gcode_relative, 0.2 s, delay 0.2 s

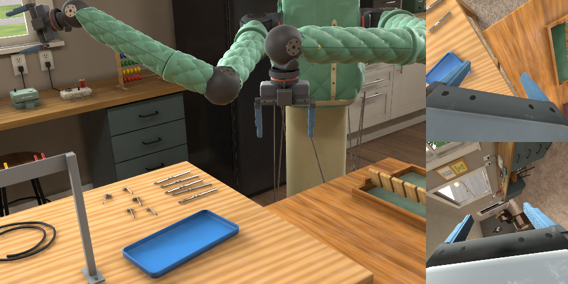R 590 -966 1224, 7 -97 -24, 13 24 -96, 110. L 916 -125 1006, 0 0 -100, 0 100 0, 110. Camera 2005 -105 1402, -92 -17 -36, -15 99 -6

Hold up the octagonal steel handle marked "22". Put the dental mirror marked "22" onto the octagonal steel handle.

T1 G91 G1 X54.9 Y-19.2 Z13.5 A-14.1 B0.9 C6.1 S70.0
T2 G91 G1 X-3.8 Y-6.5 Z-3.4 A-0.9 B-0.6 C-1.5 S70.0
